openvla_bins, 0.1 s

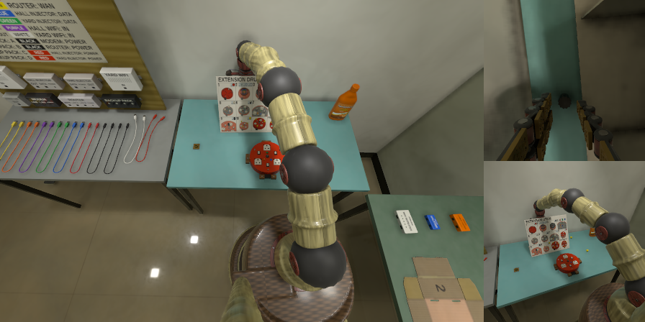R 19 -328 1074, 1 48 88, -5 88 -48, 36. Base. Camera 860, 0 -45 -89

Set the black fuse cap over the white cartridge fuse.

129 129 129 128 127 130 69 128 128 128
